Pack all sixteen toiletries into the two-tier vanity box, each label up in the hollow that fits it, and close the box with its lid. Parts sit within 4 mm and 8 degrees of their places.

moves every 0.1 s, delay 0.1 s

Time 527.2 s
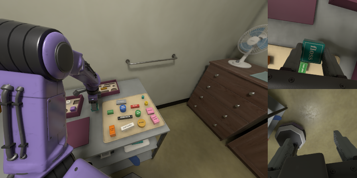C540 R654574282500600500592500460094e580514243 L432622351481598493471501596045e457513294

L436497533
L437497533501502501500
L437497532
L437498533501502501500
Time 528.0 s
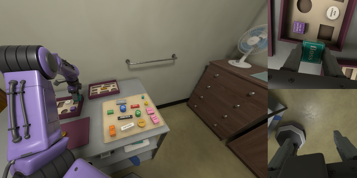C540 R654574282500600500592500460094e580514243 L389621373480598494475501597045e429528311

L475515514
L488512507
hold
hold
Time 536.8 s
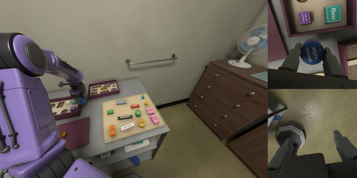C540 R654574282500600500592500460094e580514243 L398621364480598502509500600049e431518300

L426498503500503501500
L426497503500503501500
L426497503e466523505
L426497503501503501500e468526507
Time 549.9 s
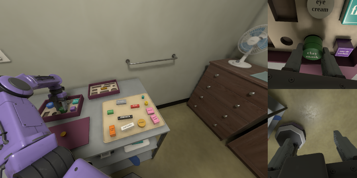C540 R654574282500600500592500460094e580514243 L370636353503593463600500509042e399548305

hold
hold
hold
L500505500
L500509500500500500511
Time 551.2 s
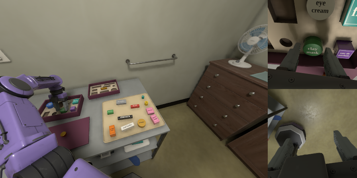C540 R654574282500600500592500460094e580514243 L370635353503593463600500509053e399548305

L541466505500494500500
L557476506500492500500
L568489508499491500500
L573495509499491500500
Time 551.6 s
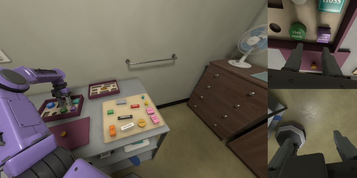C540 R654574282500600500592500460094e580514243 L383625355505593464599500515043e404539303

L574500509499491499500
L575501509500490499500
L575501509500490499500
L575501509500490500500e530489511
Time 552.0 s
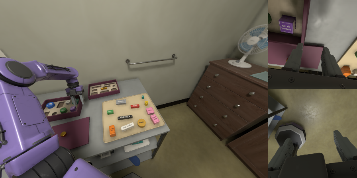C540 R654574282500600500592500460094e580514243 L407625358509593464597501525043e412533305

L575501510500490500500e531490512
L574502510500490500500e532492512
L574502510500491499500e531495512
L574502509500491499500
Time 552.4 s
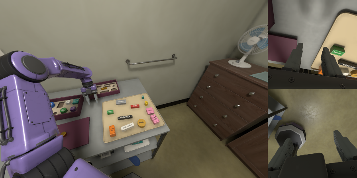C540 R654574282500600500592500460094e580514243 L431625361512593465593501536043e421530309

L575501509500491499500
L575501510500490499500
L575501510501490499500
L575501510501490499500
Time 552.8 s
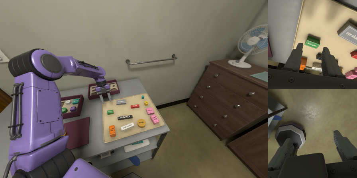C540 R654574282500600500592500460094e580514243 L455626364516593466589501545043e432529313

L574501510501490499500
L574501510500490499500e540508510
L574501510500490499500
L575501510500491499500
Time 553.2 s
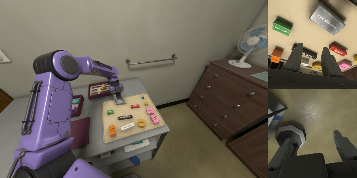C540 R654574282500600500592500460094e580514243 L479626367520593469584501555043e444531316

L575501510500491500500
L574501510501491500500
L574502510501490499500
L573503511501490499500
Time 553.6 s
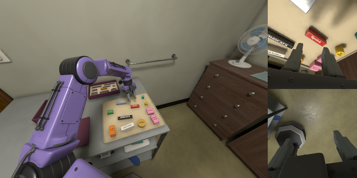C540 R654574282500600500592500460094e580514243 L503627370523593471578501563043e457536319

L569507510500491499500
L561511509500492499500
L545516507500494499500
L530517505501495499500
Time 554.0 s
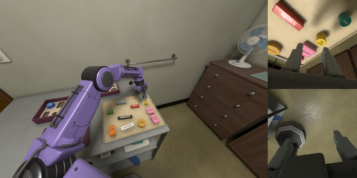C540 R654574282500600500592500460094e580514243 L525629373526593473571501570043e470545321

L515513503
hold
hold
hold
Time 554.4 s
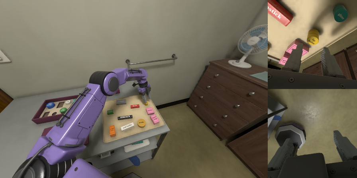C540 R654574282500600500592500460094e580514243 L531633374527593474569500572043e475550322

L498508500
L497514500
L497520500
L498519500
L499515500
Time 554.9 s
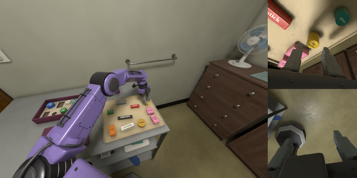C540 R654574282500600500592500460094e580514243 L530637374527593474569500572043e474552323

L500510500
hold
hold
hold
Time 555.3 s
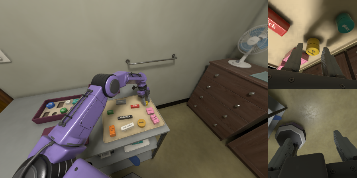C540 R654574282500600500592500460094e580514243 L530641374527593474569500572043e475554323

L500500500500500500480
hold
hold
hold
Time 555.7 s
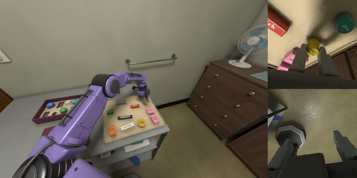C540 R654574282500600500592500460094e580514243 L530641374527593474569500572028e475554323

L500498500
L500489500e503494497
L499477500
L495463499
L486455497
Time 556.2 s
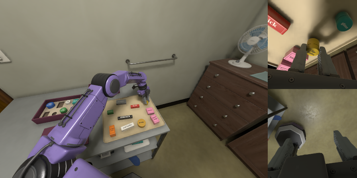C540 R654574282500600500592500460094e580514243 L530638374527593474569500572028e475552322

L468460495500501500500
L450470492
L437483491
L431491490
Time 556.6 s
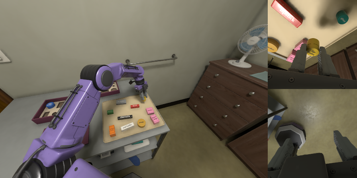C540 R654574282500600500592500460094e580514243 L522625373527593475569499572028e469541320

L428496489499501501500e460473490
L428498489e461477489
L428498488e461481488
L428499489e460484488
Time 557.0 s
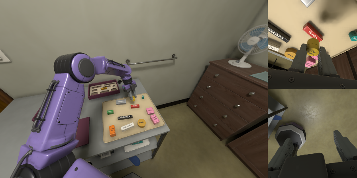C540 R654574282500600500592500460094e580514243 L497623369527593474570499572028e452530315

L428499489500501500500e460487487
L427499489
L428499489499502500500
L428499489
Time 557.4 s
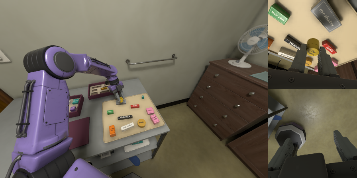C540 R654574282500600500592500460094e580514243 L473622366527593474570499571028e439526311

L428499489
L428499489500501501500
L427499489e469498486
L428499489500501501500e471500486
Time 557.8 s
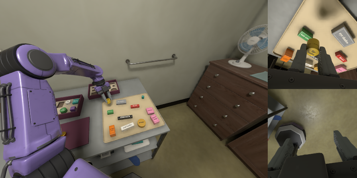C540 R654574282500600500592500460094e580514243 L453622363527593474571499571028e429525307

L428499489e473502488
L428499489
L427498489500501501500
L427498489e480507493
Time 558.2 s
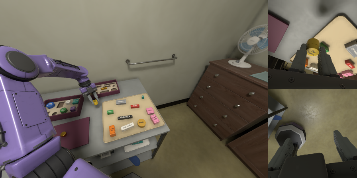C540 R654574282500600500592500460094e580514243 L430621359527593474571499570028e420525303

L428499489e491506500
L428499489499501501500e495507504
L428498490e490511504
L428497490500501501500e481516502
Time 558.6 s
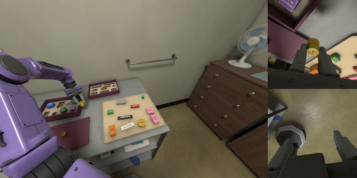C540 R654574282500600500592500460094e580514243 L407621356526593473572499569028e415527302

L428498489500501500500e476520499
L428498489
L428500489500501500500
L430502490500501501500
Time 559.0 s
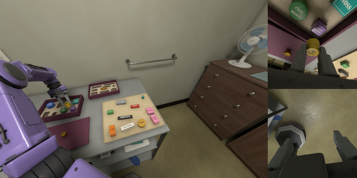C540 R654574282500600500592500460094e580514243 L381620352526593473573499569028e405536302

L435506491
L442510491500501501500
L456514493
L471516495
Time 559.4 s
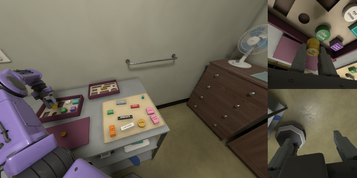C540 R654574282500600500592500460094e580514243 L362621350526593473573500568028e399546303

L485512498
L494507499
hold
hold
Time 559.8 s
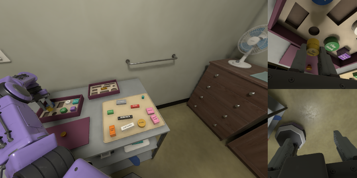C540 R654574282500600500592500460094e580514243 L355626348525593472574500568028e395553303

hold
L500512500
L500523500
L500529500
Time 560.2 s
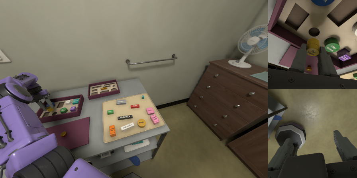C540 R654574282500600500592500460094e580514243 L354629348525593472574500568028e395555304

L500526501
L500520500
L500514500
hold
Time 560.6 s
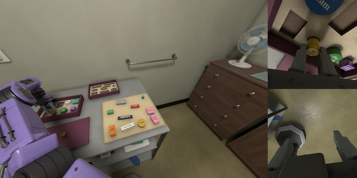C540 R654574282500600500592500460094e580514243 L355636348525593472574500568028e394559305

hold
L500501500
hold
hold
L500505500
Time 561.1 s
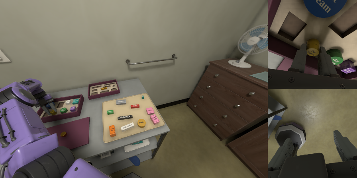C540 R654574282500600500592500460094e580514243 L355637349525593473574500568028e394559305

L500509500500500500511
L500509500
L500505500
hold
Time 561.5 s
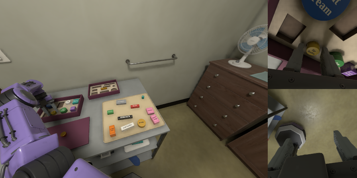C540 R654574282500600500592500460094e580514243 L355640348525593472574500568039e394561305

L500499500
L500492500
L500485500
L500476500
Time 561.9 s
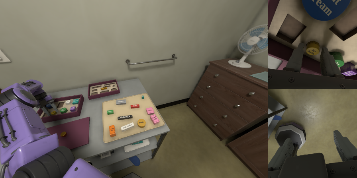C540 R654574282500600500592500460094e580514243 L354638348525593473573500568039e394560305

L501471500
L501472499
L501477499
L500486500
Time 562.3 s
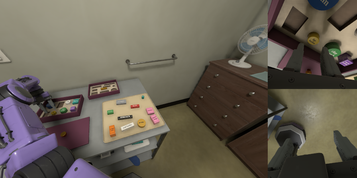C540 R654574282500600500592500460094e580514243 L355629349525593473573500568039e395555304

hold
hold
hold
hold
B500500497
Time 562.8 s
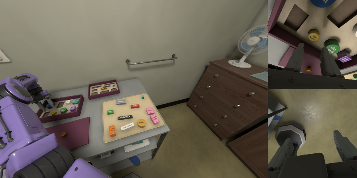C540 R654574282500600500592500460094e580514243 L355628349525593473573500568039e395554303

B500500488
B500500474
R501500499 L502499500 B500500460
R502501498 B500500448
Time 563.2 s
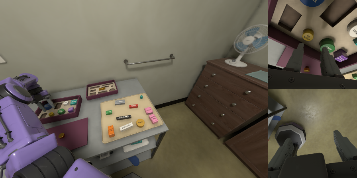C540 R654574282500600500592500460094e581514243 L355628349526593473573500568039e395554303

L502498501 B500500438
L501499501 B500500429
R501500499 B500500424
R501500499 L501500501 B500500421
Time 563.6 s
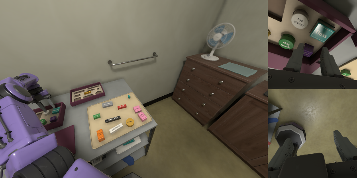C540 R654574282500600500592500460094e581514240 L355627349525593473573500568039e398554306

L501500500500501500500 B500500421
B500500423
B500500428
B500500435
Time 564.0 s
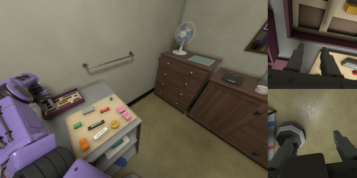C540 R654574282500600500592500460094e580514243 L355627349525593472574500567039e395554304

B500500444
B500500456
R499499501 L499500499 B500500468
L498500499500499500500 B500500482
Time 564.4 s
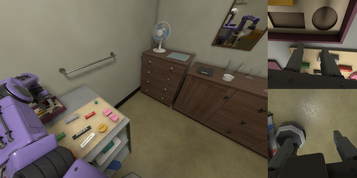C540 R654574282500600500592500460094e580514242 L355627349525593472574500567039e396554305

L498500499 B497500494
R498500502 L498500499 B486500501
B470500503
L498499496 B455500503
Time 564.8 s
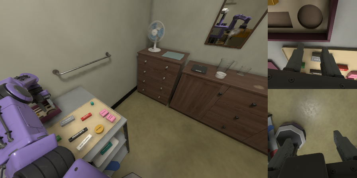C541 R654575282500600500592500460094e580514242 L354628348525593472574501568039e394554302

B447500504
B447500503
B453500503
B466500502
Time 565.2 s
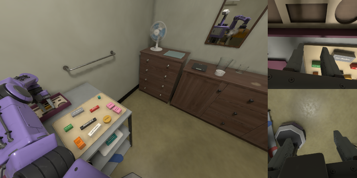C540 R654574283500600500592500460094e581514244 L355627349525593473574500568039e395555305

B483500502
B496500507
B501500521
L500501501 B501500539
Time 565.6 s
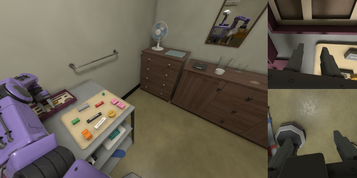C540 R654574283500600500592500460094e580514244 L355627349526593473574500568039e395555304

R498498500 B501500555
R497497499 B500500565
L498500498 B500500569
R500501502 B500500566
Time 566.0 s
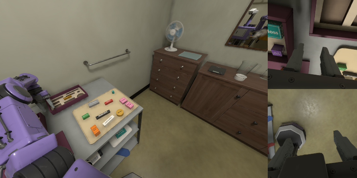C540 R654574283500600500592500460094e580514245 L354628348525593472574500568039e393554301

B500500558
B500500546
R500500498 B500500530
R501500498 L501500501
